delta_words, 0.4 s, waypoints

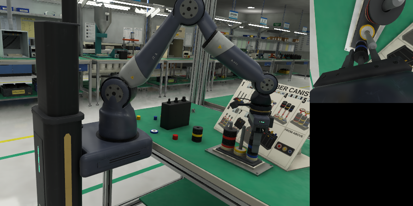R 370 340 801, 2 100 -1, 22 0 98, 43. Base. Camera 413, 2 25 97, 100 -7 0

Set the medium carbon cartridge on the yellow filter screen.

R up 10 tipaway 0 open 4 B500500500
